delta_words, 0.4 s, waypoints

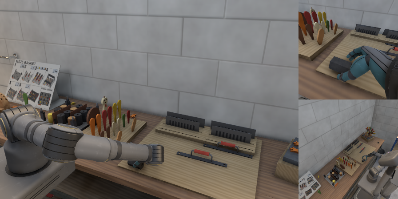R -37 617 843, -54 79 31, 49 0 87, 58, tips 12 4 105, 18 74 105, 3 74 105. Base. Camera 657, 0 38 93, 100 -1 0

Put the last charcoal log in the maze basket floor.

R left 6 down 8 away 3 close 1t500501500i500499500m500499500 B500500500
